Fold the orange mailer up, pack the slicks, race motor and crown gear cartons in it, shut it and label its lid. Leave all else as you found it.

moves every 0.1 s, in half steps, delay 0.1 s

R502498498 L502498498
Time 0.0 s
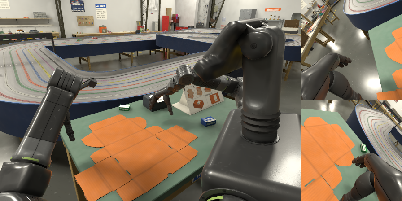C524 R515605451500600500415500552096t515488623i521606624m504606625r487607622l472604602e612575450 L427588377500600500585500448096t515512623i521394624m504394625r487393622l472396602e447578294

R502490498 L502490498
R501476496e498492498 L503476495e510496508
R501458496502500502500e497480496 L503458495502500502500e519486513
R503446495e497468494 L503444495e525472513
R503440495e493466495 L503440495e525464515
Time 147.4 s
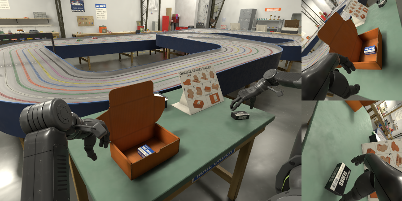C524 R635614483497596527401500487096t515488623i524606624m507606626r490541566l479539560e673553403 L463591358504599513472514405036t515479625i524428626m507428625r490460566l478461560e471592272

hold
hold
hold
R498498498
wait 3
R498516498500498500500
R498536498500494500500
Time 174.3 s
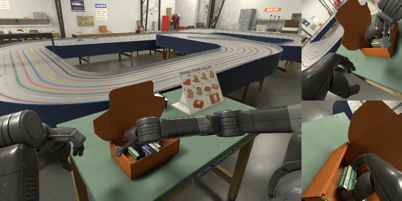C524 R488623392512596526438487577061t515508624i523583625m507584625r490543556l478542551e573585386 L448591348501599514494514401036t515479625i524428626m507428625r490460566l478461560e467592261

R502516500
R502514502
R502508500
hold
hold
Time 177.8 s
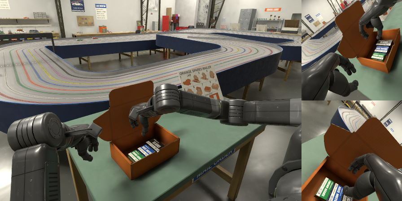C524 R494591396488598517437479575035t515521625i523570625m506571626r490540566l478539560e583578399 L460593359517597520504519402013t516464622i523437624m506436624r490460565l479461558e472598268

R558418548489492527500t500503499i500497499m500496499 L548508539506490480500r500500501l500500502
R558420548488494525500t501514496i499490498m500489497r500500498l501501498e574490536 L546508540505492483500l500500501
R558418548488494525500t500500499i501500500m500499500r501500500l501500500e576486534 L547506542506492480500
R546418548489492527500t501510498i500496499m500496499r500500499l500500499 L546508540506490480500
R524420550487492529500t499495502i501504501m500504501r500500501l500500501 L546512536506490480500
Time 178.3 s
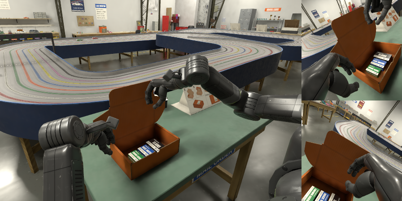C524 R506571408465594505438473574020t516530623i524565625m506565625r490540565l479539559e602576408 L472596370531591527516523404026t515473624i523433625m506432625r490460566l479461560e478604274

R491424551488492531500t500502501i500498500m500499500r499500500 L541516535507492482500
R456434547488492531500t499494502i500503501m500503501r500500501 L535522532505492483500
R432450540489492529500 L527534523504494487500
R424464537489494527500 L519546513
R440478526492496520500 L511542504
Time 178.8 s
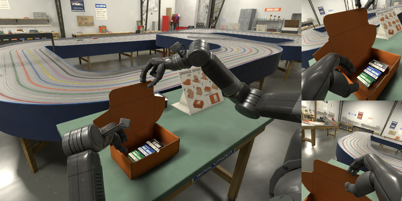C524 R492555421442581491441466573026t515526625i524567625m506567625r490540566l479539560e598574407 L480604377541586532524524406026t515473624i523433625m506432625r490460566l479461560e486610276

R470490512 L506522501
hold
hold
hold
R502498500
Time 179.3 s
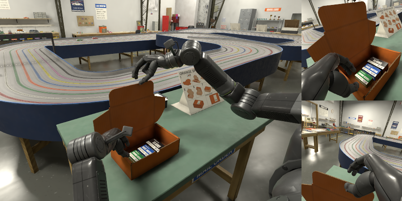C524 R490555421440579490442465573026t515526625i524567625m506567625r490540566l479539560e596574406 L480606378540586532524524406026t515473624i523433625m506432625r490460566l479461560e487611276

hold
L500498500
R502496500 L500496500
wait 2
L502498500
hold
R502500500t500504500i500498500m500498500 L502500500
R502514500t500507500i500495500m500495500 L502506500
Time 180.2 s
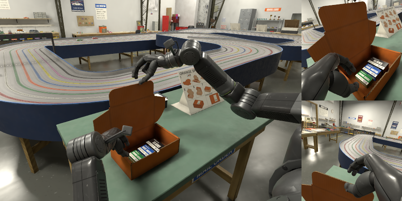C524 R490554422440579490442465573025t515527625i524567625m506567625r490540566l479539560e596574407 L480606378540586532524524406026t515473624i523433625m506432625r490460566l479461560e487611276

R502528500 L502516498
R504536497t500506500i500495500m500495500 L502522498
R504534497t500505500i500495500m500495500 L502520500
R502520498t500505500i500495500m500495500 L502512500
R502508500t500505500i500495500m500495500 L502512500
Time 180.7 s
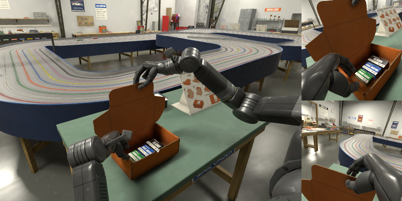C524 R490562421440579491442465573008t515536625i524559625m506558625r490540566l479539560e598579405 L480609378540586533524525406024t517472624i523433625m506432625r490460566l479461560e488612275

R500500500t500505500i500495500m500495500 Lt497502500
Rt500502500i500495500m500495500 Lt496503501
Rt500500499i500499500m500495500 Lt495504501
R502500500500500502500t501515494i498493497m500495497r500500499l500500499
R510504490507500507500t503529487i497486494m499490493r500500497l500500497 Lt494505501
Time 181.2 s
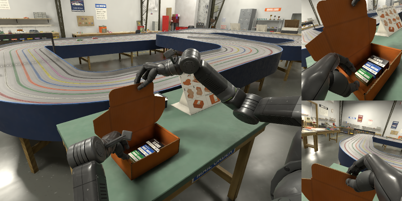C524 R490562421439579491442464573000t515539624i523555626m506552625r490540565l479539559e598579405 L480609378540586533524524406024t518472624i523433625m506432625r490460566l479461560e488612275

R518508478517500513500t505538480i496481491m499486490l501500497
R525510471521500516500r500500497e543540490 Lt493505501
R525512471521500516500r500500497l501501498e542540488 Lt492506501
R524516475520500517500t504533482i498480491m501485491l501500498
R522520475520500517500i498479490r500500497l500500498 Lt492507501
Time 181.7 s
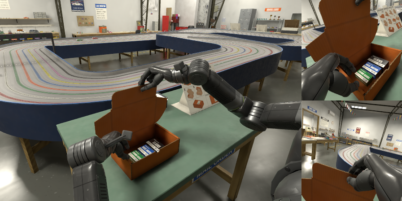C524 R496563414429570504448443564000t515543623i519556626m504553625r490541561l479540555e607588403 L480609378540585533524524406024t517471624i523433625m506432625r490460566l479461560e488612275

R522524477519500515500m501484490r500500497l500500498
R520528478519502515500 Lt492508501
R517532480517502513500t503532482r500501497l500501498
R515536481515500513500
R513540483515500513500 Lt493509501
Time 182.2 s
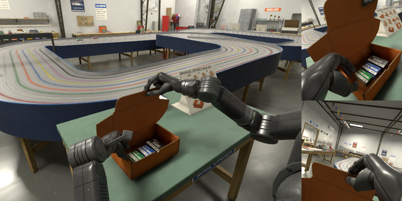C524 R501565408421559515456428554000t517543623i523556626m506553625r490541558l479541553e615598396 L481609378540585533524525406024t515471624i523433625m506432625r490460566l479461560e488612275

R511544486512500512500t504534481i497481491m499485491r499501498l500501498
R506548491511500512500 Lt493510501
R505552495511500512500 Lt494511501
R503552495511500512500
R505546495510500510500 Lt494512501
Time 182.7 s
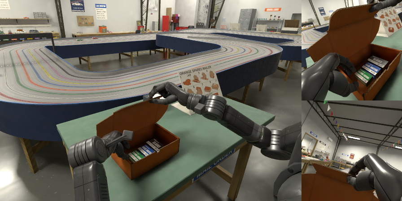C524 R504572404415547522466416543000t516543623i519555625m507556625r490542556l478542551e622609385 L480609378540585533524525406025t515472624i523433625m506432625r490460566l479461560e488612275

R504534497505500505500
hold
R495514507498500498500t506535480i501483493r500501500 Lt493512501
R495514507
hold
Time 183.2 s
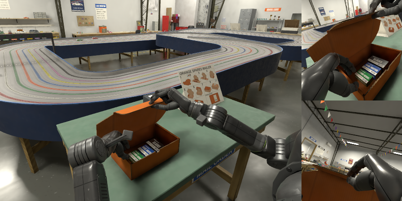C524 R505574403413542524469413539000t516543624i526553625m507556625r490543556l478542551e624612380 L480609378540585533524525406025t515473624i523433625m506432625r490460566l479461560e488612275

Lt493512501
R496516503498500498500t503525488i494489495m498487494 Lt493513501
R505530493502500502500t501506498i498498499m499497499
R509544486507500503500t500499500i500501500m500501500e520526457
R506552491502500500500t500499500i501501500m500501500
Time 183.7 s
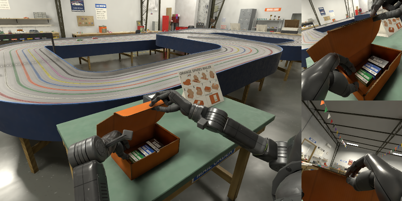C524 R507578401412540525471412537001t516541624i526554625m508559625r490543556l478542551e626616375 L480609378540585533524525406025t515473624i523433625m506432625r490460566l479461560e488612275

R500550498495500497500t500499500i501502500m500500499
R496548501493500493500t501499500i500502500m499498499 Lt494513501
R494544503490500492500t501494499i500506500m499499498r500499502l500499501 Lt494514501
R493542503490500490500t501488498i499511500m498502497r500500504l501497503
R493528503490500492500t500488498i498510500r500499504l501498505
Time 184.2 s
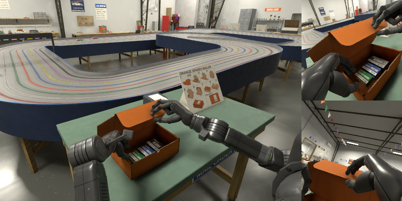C524 R507588401413544523467415541023t516530624i526563625m508572625r490542559l479540553e628618371 L480609378540585533524525406026t515473624i523433625m506432625r490460566l479461560e488612275

R496492501493500493500t499493500i498506500m498500498r500498506l500499503
R500456500493500495500i498502500m497497499l500500502
R497436505495500495500t500502501r500499505l500500502
R497436507495500495500r500500502
R505446493493500493500t500501500m499497500r500500502l500500502e489466549 Lt493514501
